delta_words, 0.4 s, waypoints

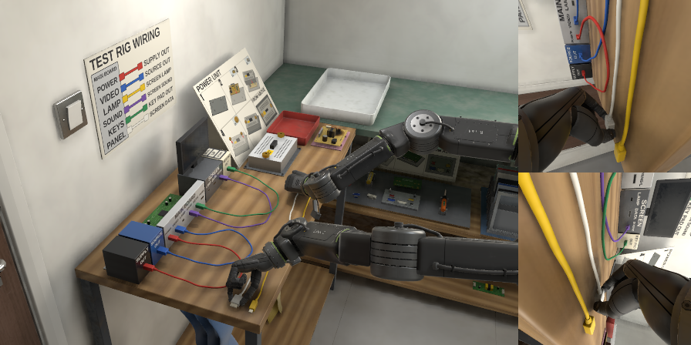R 127 841 1257, 24 64 73, -93 -7 37, 7, tips 11 24 105, 13 51 105, 5 37 60, -9 33 54, -18 33 48. L -45 841 813, -32 64 -70, 93 6 -37, 7, tips 11 -24 105, 13 -52 105, 6 -37 60, -8 -34 53, -18 -33 48. Base. Camera 851, 0 53 85, 100 -1 0

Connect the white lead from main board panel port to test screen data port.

R left 1 up 42 near 7 ccw 10 close 7t502508498i501494498m500500497r500500497l501500498 L right 10 up 41 away 20 cw 10 close 7t502493499i501506499m500500497r500500497l500500497 B500500500
